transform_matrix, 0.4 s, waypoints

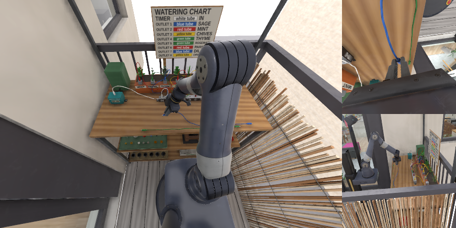R 446 161 107, -8 42 -90, -98 -19 0, 12. Base. Camera 13 150 697, 58 -3 -81, -4 -100 0
matrix: 0.174 -0.982 -0.078 0.446 -0.886 -0.190 0.422 0.161 -0.429 -0.004 -0.903 0.107; gripper: 0.012
base: 0.000 0.000 0.000

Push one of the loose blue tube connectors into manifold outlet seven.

matrix: 0.499 -0.865 -0.040 0.513 -0.862 -0.501 0.081 0.067 -0.091 -0.006 -0.996 0.150; gripper: 0.000
